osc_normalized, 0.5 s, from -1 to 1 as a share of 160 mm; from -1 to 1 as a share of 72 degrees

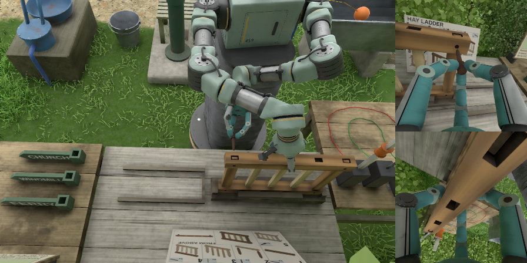R 623 -28 1065, 7 31 -95, -99 17 -2, 44, tips 0 -37 147, 23 14 145, -22 14 145. L 512 -188 1058, 92 -34 -18, -14 -73 67, 11, tips 0 14 146, 12 -6 146, -11 -6 146. Base. Camera 948 -395 1849, -50 9 -86, 13 99 3

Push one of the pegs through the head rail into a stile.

[0.000, 0.000, 0.000, 0.000, 0.000, 0.000, 0.59, 0.000, 0.000, 0.000, 0.000, 0.000, 0.000, 0.000, 0.000, 0.000, 0.068, -0.020, -0.018, 0.001, -0.011, 0.000, 1.00, 0.000, 0.000, 0.000, 0.000, 0.000, 0.000, -0.006, 0.004, 0.005, 0.000, 0.000, 0.000]
